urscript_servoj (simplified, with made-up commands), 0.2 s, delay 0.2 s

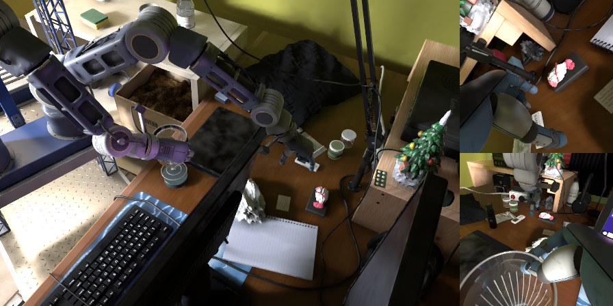R joints -46 30 -9 115 -64 -35 100, 557 305 171, -35 61 -72, 87 50 0, 0, tips 13 32 104, 17 41 105, 2 41 104, -10 41 102. L joints 37 50 0 76 -4 17 2, 751 543 93, -3 2 -100, -80 -60 1, 47, tips 13 1 104, 13 -80 105, 5 -37 62, -8 -34 55. Torso joints 438. Camera 1141 -47 949, -49 42 -77, 64 77 2
right: servoj([-0.8012, 0.5274, -0.1629, 2.0056, -1.1250, -0.6085, 1.7506])
right: rq_move(255)
right: set_thumb([0.013, 0.032, 0.104])
right: set_index([0.017, 0.041, 0.105])
right: set_middle([0.002, 0.041, 0.104])
right: set_ring([-0.010, 0.041, 0.102])
left: servoj([0.6428, 0.8792, -0.0081, 1.3300, -0.0653, 0.2940, 0.0403])
left: rq_move(107)
left: set_thumb([0.013, 0.001, 0.104])
left: set_index([0.013, -0.080, 0.105])
left: set_middle([0.005, -0.037, 0.062])
left: set_ring([-0.008, -0.034, 0.055])
set_torso([0.438])

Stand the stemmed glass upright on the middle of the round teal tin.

right: servoj([-0.7998, 0.5260, -0.1614, 2.0035, -1.1354, -0.6051, 1.7627])
right: set_thumb([0.020, 0.071, 0.077])
right: set_index([0.014, 0.017, 0.090])
right: set_middle([0.005, 0.032, 0.099])
right: set_ring([-0.009, 0.034, 0.099])
left: servoj([0.6254, 1.0437, 0.0112, 1.0604, -0.0503, 0.3309, 0.0470])
left: set_thumb([0.012, 0.001, 0.104])
left: set_index([0.012, -0.080, 0.105])
